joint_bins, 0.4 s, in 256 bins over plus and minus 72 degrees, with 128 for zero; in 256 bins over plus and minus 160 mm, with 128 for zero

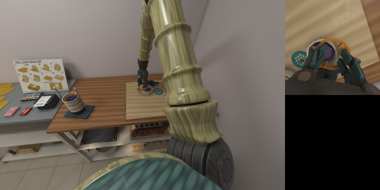R joints 138 22 -24 100 3 -33 49, 659 -590 92, 1 1 -100, 99 10 1, 53. Torso joints 673. Base. Head -44 43. Camera 110 -58 677, 53 -51 -68, -69 -72 0

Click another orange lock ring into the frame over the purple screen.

130 136 127 128 117 130 114 121 129 128 128 128 128 128
